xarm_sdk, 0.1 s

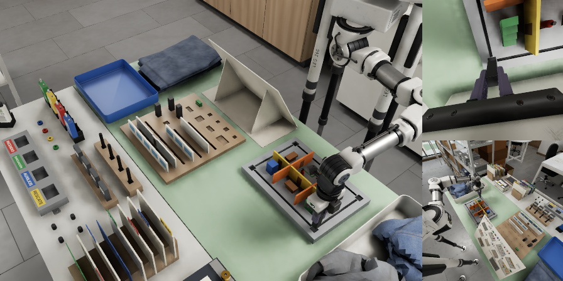R 749 217 99, 0 -1 -100, -97 26 0, 19. Base. Camera 1493 403 1138, -54 -45 -71, -64 77 0
arm.set_servo_cartesian([748.6, 217.4, 98.7, -179.8, -0.3, -105.0])
arm.set_gripper_position(148)
base.move(0.0, 0.0, 0.0)

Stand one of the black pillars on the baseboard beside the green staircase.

arm.set_servo_cartesian([748.5, 217.1, 96.1, -179.8, -0.3, -105.2])
arm.set_gripper_position(2)
